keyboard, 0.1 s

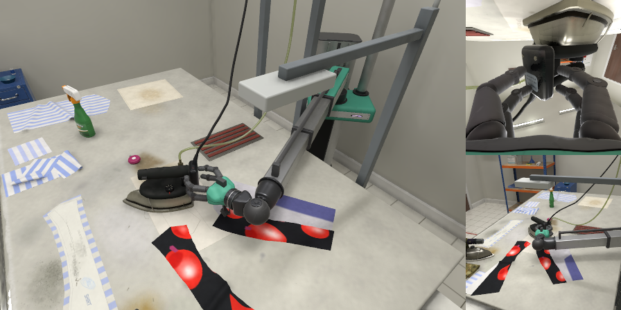R -118 613 666, -76 9 65, -65 0 -76, 48, tips 18 -34 146, 18 30 145, -18 29 146, -18 -28 145. Camera 713, 0 61 79, 100 0 0

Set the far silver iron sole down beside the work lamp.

> r1 w1 z10 index 0 2 -1
